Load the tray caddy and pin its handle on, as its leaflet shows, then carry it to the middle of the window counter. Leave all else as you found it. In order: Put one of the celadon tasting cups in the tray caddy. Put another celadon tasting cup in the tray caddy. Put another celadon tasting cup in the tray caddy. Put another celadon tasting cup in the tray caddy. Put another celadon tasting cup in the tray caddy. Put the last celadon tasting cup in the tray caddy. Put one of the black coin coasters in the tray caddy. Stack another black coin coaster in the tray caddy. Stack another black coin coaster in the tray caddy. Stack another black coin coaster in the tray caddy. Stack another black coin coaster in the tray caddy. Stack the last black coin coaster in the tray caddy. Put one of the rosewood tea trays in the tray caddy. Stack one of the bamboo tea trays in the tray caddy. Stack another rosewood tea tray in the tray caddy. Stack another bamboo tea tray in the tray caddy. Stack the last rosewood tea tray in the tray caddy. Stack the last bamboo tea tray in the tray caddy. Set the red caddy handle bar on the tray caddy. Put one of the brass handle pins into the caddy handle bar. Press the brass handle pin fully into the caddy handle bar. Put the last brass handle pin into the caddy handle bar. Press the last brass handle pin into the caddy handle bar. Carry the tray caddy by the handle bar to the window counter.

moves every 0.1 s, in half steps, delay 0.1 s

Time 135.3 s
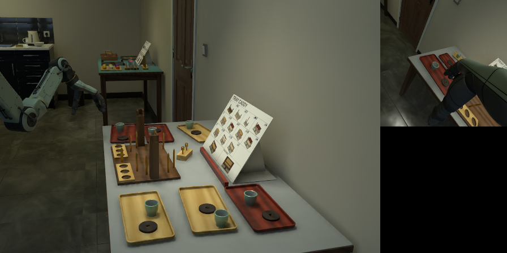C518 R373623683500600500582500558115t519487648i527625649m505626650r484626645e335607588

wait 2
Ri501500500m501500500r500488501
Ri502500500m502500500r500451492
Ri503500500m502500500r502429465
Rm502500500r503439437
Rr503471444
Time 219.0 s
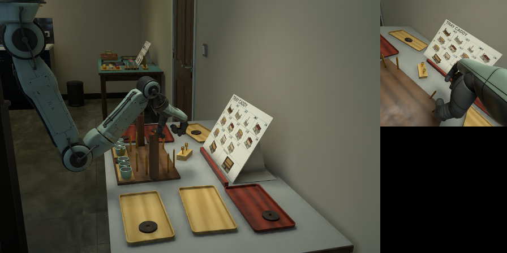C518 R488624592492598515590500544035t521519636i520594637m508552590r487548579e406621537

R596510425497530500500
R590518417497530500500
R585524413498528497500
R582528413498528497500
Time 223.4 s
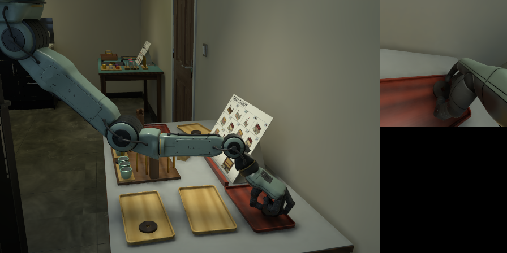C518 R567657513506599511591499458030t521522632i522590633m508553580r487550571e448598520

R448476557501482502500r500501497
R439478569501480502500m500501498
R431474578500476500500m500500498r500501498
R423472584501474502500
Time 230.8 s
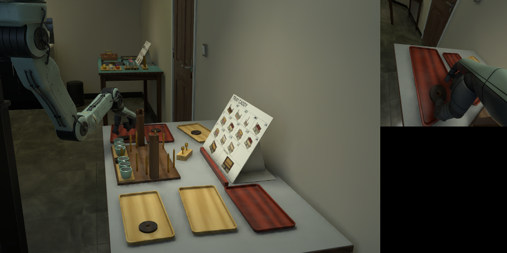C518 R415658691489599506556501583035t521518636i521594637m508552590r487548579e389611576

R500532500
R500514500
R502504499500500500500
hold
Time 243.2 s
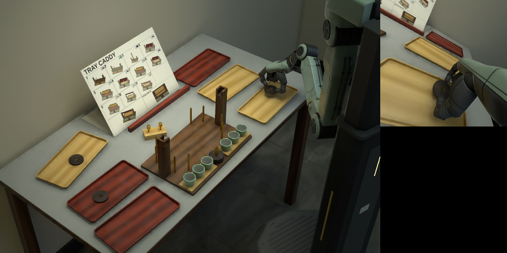C541 R583871745492599492431500573030t521523632i522590633m508553578r487551569e628844652

R398468461
R400470461
R400470461
R398468461
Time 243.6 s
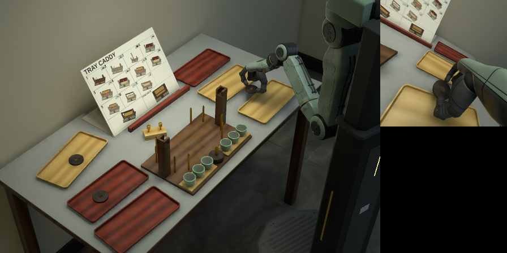C541 R561864736492599492431501573030t521523632i522590633m508554576r487551568e627844655

R396466461
R392466459
R390466457
R390466457
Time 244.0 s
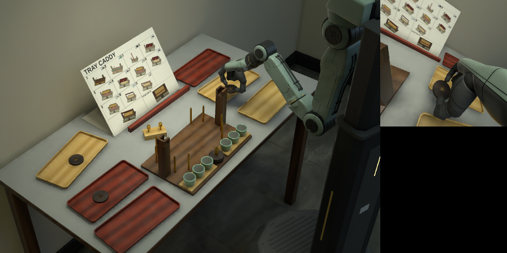C541 R537856727492599492431500573030t521523632i522590633m508554576r487551568e618843663

R390466457
R394468449
R402470435
R427480415
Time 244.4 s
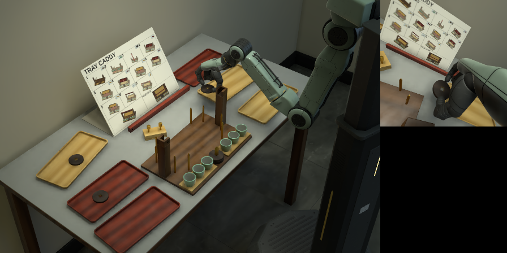C541 R513849716492599492431500573030t521523632i522590633m508554576r487551568e603840667

R463492396
R497502384
R523512384
R539518386498500500500
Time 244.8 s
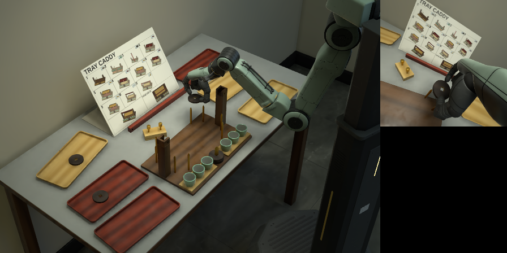C541 R506848692491599493431499573030t521523632i522590633m508554576r487551568e606841659

R545520386
R545520388
R543520390
R543520394
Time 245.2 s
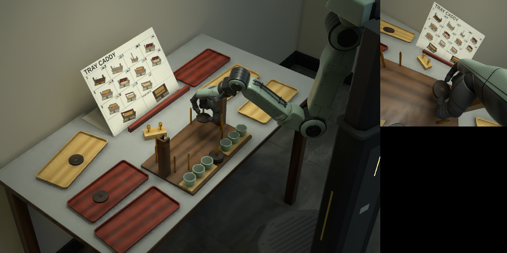C541 R516852667491599493432499573030t521523632i522590633m508554576r487551568e618843654

R543520398
R537520408
R524522436
R514524464
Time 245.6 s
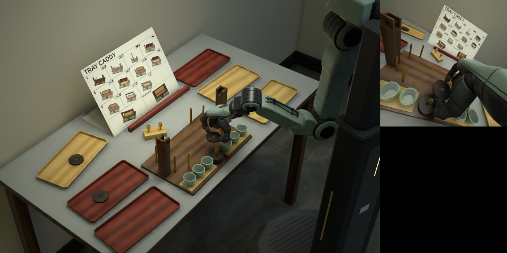C541 R524856645490599493432499573030t521523632i522590633m508554576r487551568e625844654

R506514486
hold
R500500500
hold
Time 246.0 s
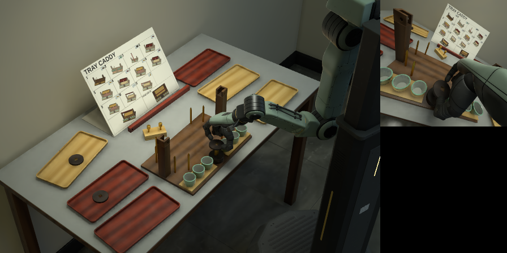C541 R526859642491599492432500573030t521523632i522590633m508554576r487551568e625844654

R500502500
R500508500506500496500
R502514500508502494500
R502520498
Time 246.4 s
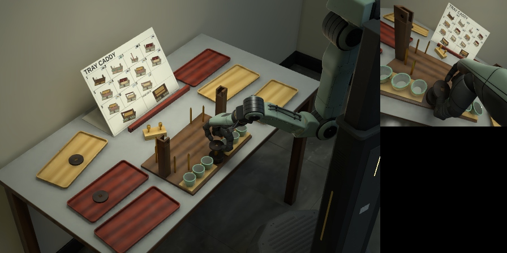C541 R526861642494600495432499573030t521523632i522590633m508554576r487551568e625844654

R500526500
R500534502
R500536502
R502532500
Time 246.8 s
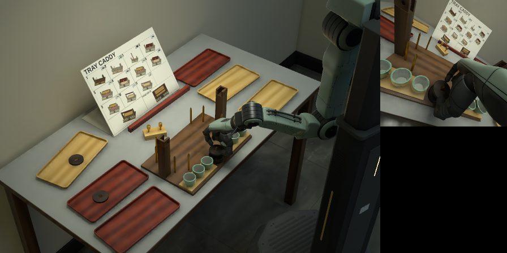C541 R526868642494600495432500573030t521523632i522590633m508554576r487551568e627844655

R502522500t501505498i500496499r500501499
R500510500
hold
R500502500
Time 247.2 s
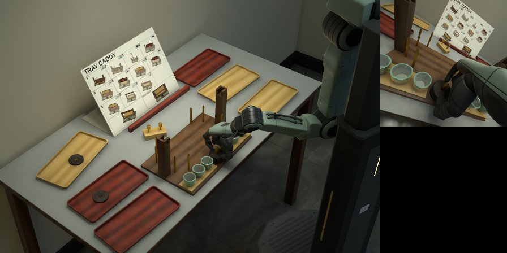C541 R526871642494600495432499573030t522523631i521590633m508554576r486552567e629844656

hold
Rt500503499i500497499
R500500500t500501500i500499500
R500498500t500500501i500500501
Rt499499502i499501502
R500492500i499502503
R500468500t499498503i499502503
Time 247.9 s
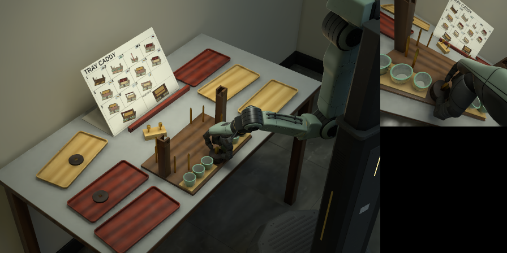C541 R526870642494600495432499573032t521522632i521591634m508554576r486552567e628844656

R498446504t498498504i499502503m500499504r500498504
R498438510502502500500t498498503m500500507r500499506
R496440524502504502500i500501501m500500507r500499506
R490442548502508506500t500499500m500500507r500499507
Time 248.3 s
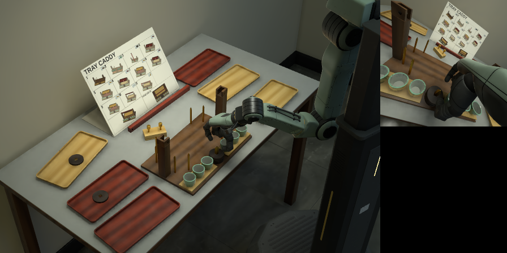C541 R525857645492600496433498574035t519519636i520593637m508554582r487550573e623844654

R486442572502512508500t501499500m500499506r500499506
R481444590502514508500m500499505r500498505
R479446600504516510500m500499503
R477446602504518512500
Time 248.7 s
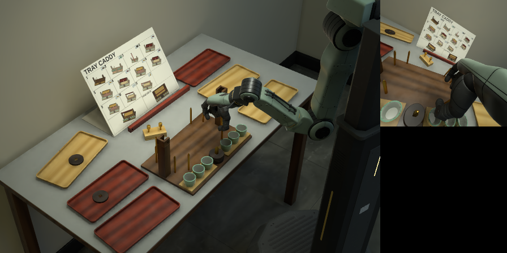C541 R521844664486599498442493581035t520518636i521594637m508553589r487548579e618843654

R477446602504518512500m500500501r500500501
R479446604506518512500
R481448604506518510500
R485450604504520510500
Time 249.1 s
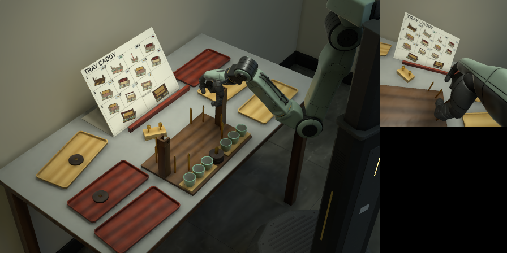C541 R516832688477597502454487588035t520518636i521594637m508553589r487548580e608842657

R499458604504522510500
R527470602502524508500
R553486594500524504500
R579504579500524500500
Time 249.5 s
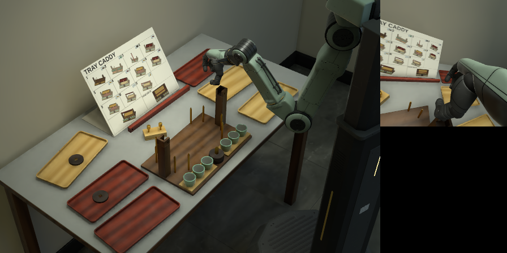C541 R521825710473596506470485594035t520518636i521594637m508553589r487548580e604841662

R596520561498522496500
R604530549496520494500
R606534543496520492500
R606534541496520492500
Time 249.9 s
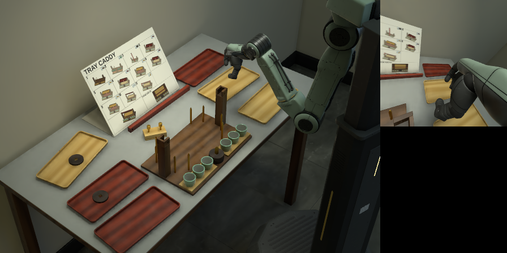C541 R544831722477597507485489598035t520518636i521594637m508553589r487548580e616843661

R606534541496520492500
R606534541496520492500
R606534543494520492500
R604534543494520492500
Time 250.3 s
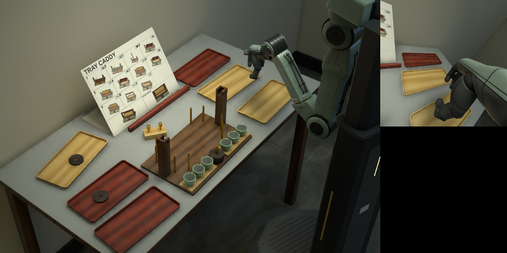C541 R568838732483598506499494600035t520518636i521594637m508553589r487548580e627844655

R604534541496518492500
R602534539496518492500
R592532537496518492500
R568524528498514494500
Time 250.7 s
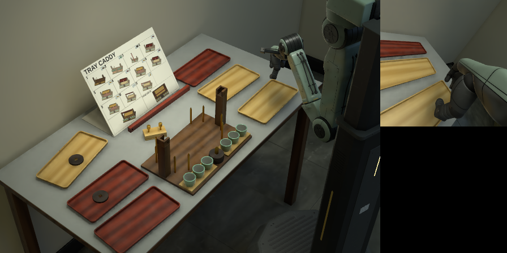C541 R590845741488599503512498599035t520518636i521594637m508553589r487548580e630844649

R544516516498508494500
R522508506500504496500
hold
hold
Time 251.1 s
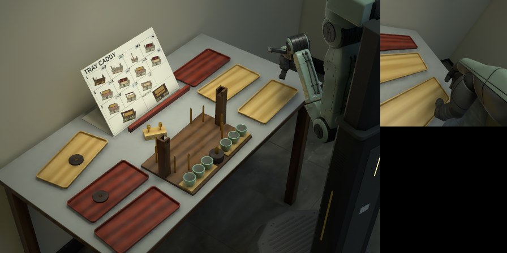C541 R596847743490599503516499599035t520518636i521594637m508553589r487548580e630843648

R498500500
B499500502
B498500506
B496500512
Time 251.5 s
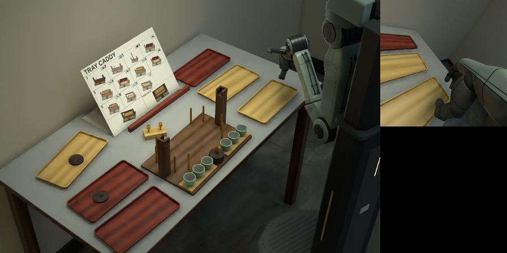C541 R596847742490599503515498599035t520518636i521594637m508553589r487548580e630844648

B493500517
B491500523
B489500528
B487500533
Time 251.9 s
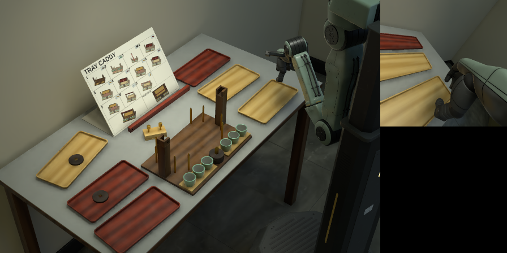C541 R591847736490599502508498600035t520518636i521594637m508553589r487548580e632844644

B485499537
B483499542
B482499545
B480499549
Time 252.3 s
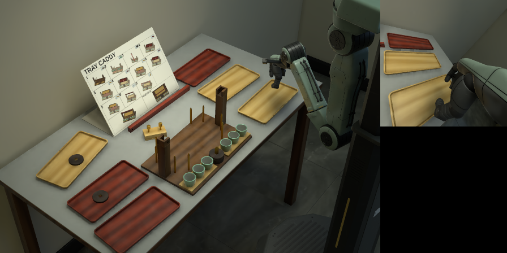C541 R583847723490599501496498600035t520518636i521594637m508553589r487548580e635844637

R498500500 B479499553
B478499556
B476499559
B475498562
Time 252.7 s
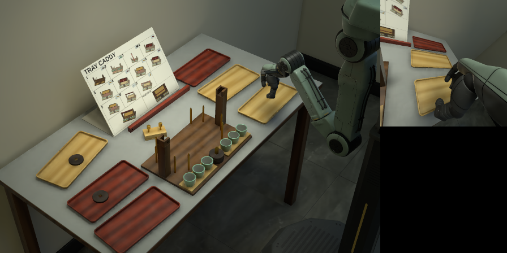C541 R575847705490599499479498598035t520518636i521594637m508553589r487548580e642844629

B474498565
B474498564
B473498565
B472498567
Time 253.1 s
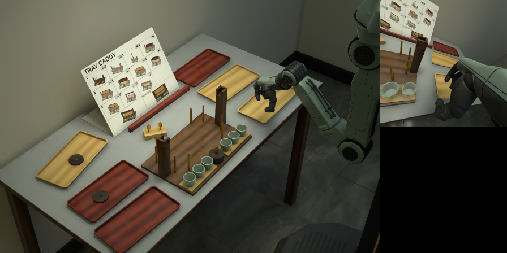C541 R571847681490599497459498591035t520518636i521594637m508553589r487548580e651844621

B472498568
B473498568
B473498567
B473498566
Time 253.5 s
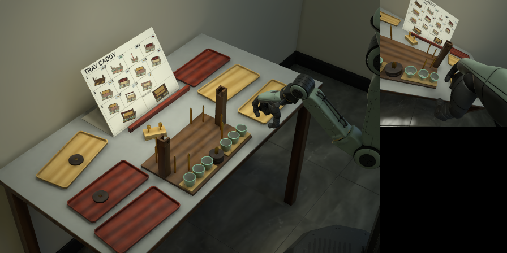C541 R571847656491599495440498580035t520518636i521594637m508553589r487548580e662844615

B473498565
B474498564
B475498561
B476498559
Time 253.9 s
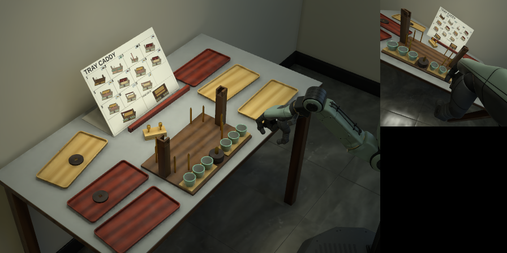C541 R576847633492599494425498567035t520518636i521594637m508553589r487548580e674844611

B477498556
B478498553
B479499549
B481499545
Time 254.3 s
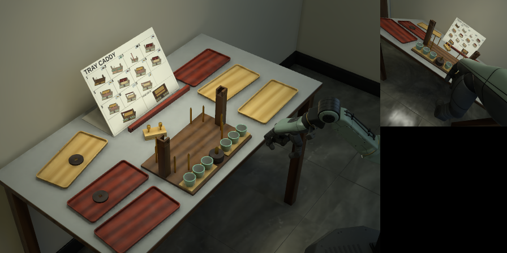C541 R584847615493599492415498553035t520518636i521594637m508553589r487548580e684844610

B483499543
B485499540
B487499534
B488499529
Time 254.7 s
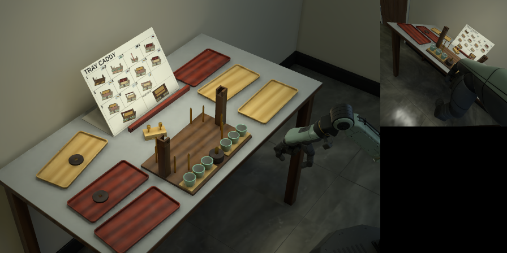C541 R592847603494599491409498542035t520518636i521594637m508553589r487548580e692844610

R500500502 B490499524
B493499519
B495499515
B497499510
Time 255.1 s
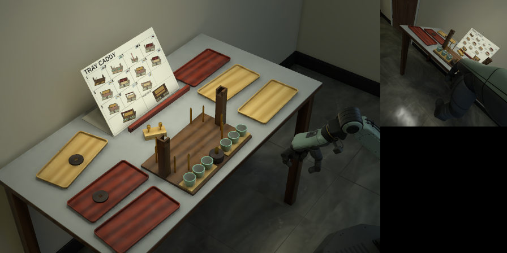C541 R596847598495599491407498537035t520518636i521594637m508553589r487548580e695843610

hold
B503499501
B509499501
B516499502
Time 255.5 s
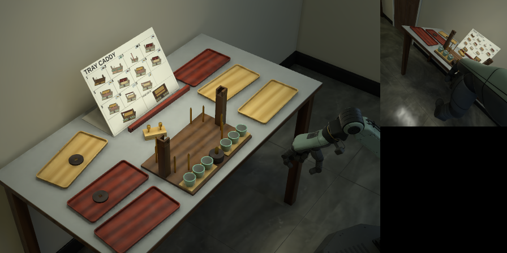C541 R595847597494599491407498537035t520518636i521594637m508553589r487548580e694843610

B523499504
B529500506
B535500507
B540500505
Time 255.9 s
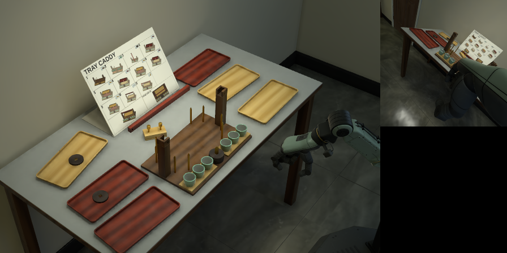C541 R583847593495599491407498537035t520518636i521594637m508553589r487548580e682843605

B545500505
B549500505
B553501505
B557501505
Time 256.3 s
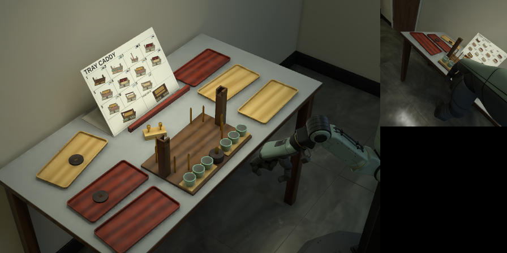C541 R562847585495599491407498537035t520518636i521594637m508553589r487548580e662844598

B560501503
B561501502
B562501502
B563501501
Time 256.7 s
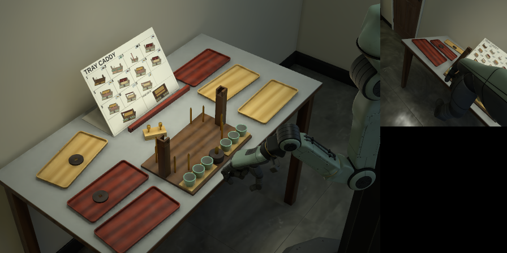C541 R537847575495599491407498536035t520518636i521594637m508553589r487548580e636844588

B562501500
B561501499
B560501498
B558501498
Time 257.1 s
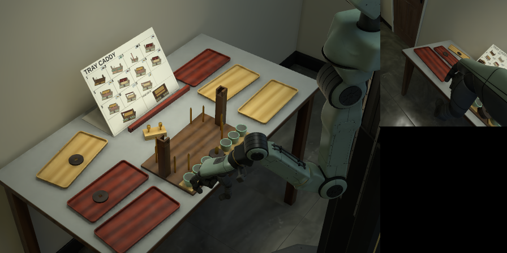C541 R511847565495599491407498536035t520518636i521594637m508553589r487548580e611844578

B554501498
B550501498
B546500497
B541500497
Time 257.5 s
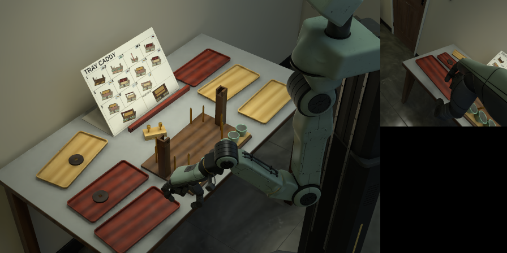C541 R490847557495599491407499537035t520518636i521594637m508553589r487548580e589844570

B536500499
B530501500
B524501500
B518500498
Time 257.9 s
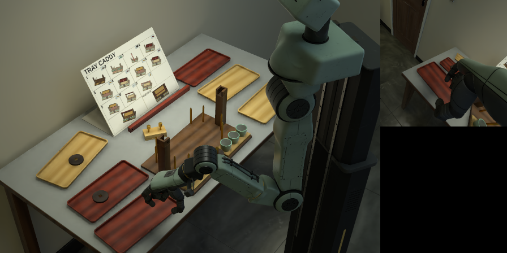C541 R477847552495599491407499536035t520518636i521594637m508553589r487548580e576844565

B511500498
B505500500
hold
hold
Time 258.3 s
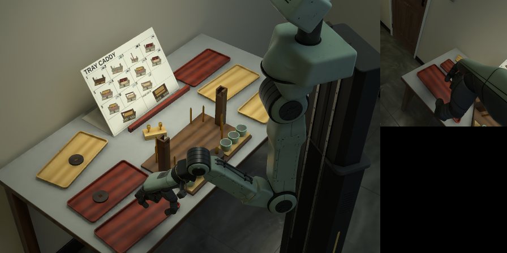C541 R474847551495599491407499537035t520518636i521594637m508553589r487548580e573844564

hold
hold
R472506528500508500500
R446512560500516500500
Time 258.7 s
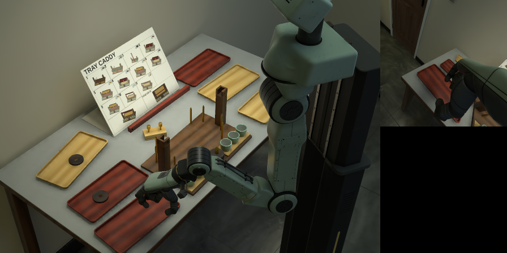C541 R472848553494599491408498539036t520518636i521594637m508553589r487548580e572844563

R427516580500522500500
R417516589500526500500
R415516593500528500500
R415518593500528502500
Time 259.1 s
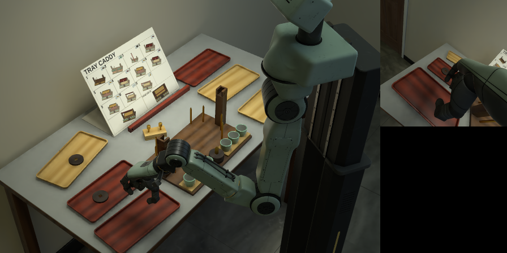C541 R454852572494599491417500555036t520518636i521594637m508553589r487548580e557843562

R415518593502528502500
R415516593502528502500
R413516593502528502500
R413518593502528502500
